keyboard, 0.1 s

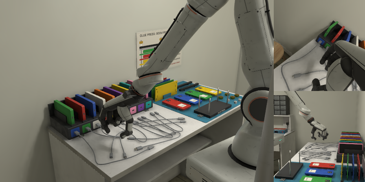R -96 510 913, -7 99 -12, -81 1 58, 35, tips 22 28 162, 22 105 163, 9 62 105, -14 57 94, -30 56 85. Base. Camera 572, -1 34 94, 100 2 0

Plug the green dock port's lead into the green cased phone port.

> a8 f3 s2 i1 q6 j1 x1
